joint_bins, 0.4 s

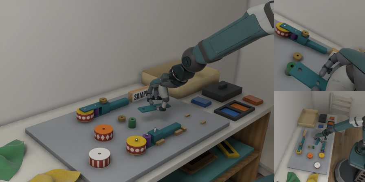R joints -14 5 123 14 18, 533 144 907, 0 19 -98, 100 0 0, 16, tips 17 25 107, 18 67 108, 6 45 62. Torso joints 480. Camera -310 691 1400, 80 -45 -40, -47 -88 4

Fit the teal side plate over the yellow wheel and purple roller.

94 110 151 122 135 4 128 133 127 128 124 126 128 128 128 128
